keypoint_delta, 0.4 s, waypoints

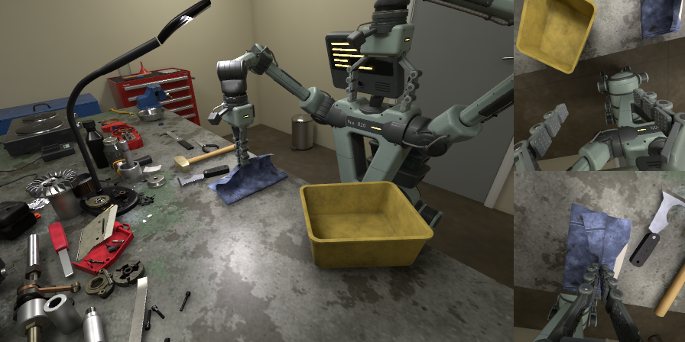R -69 340 683, 0 100 0, -58 0 81, 5. L 258 185 589, 0 100 0, -60 0 80, 116. Camera 1316, -4 49 87, 100 8 0

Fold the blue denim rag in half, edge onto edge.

R495508507497500503502500495 L500500500
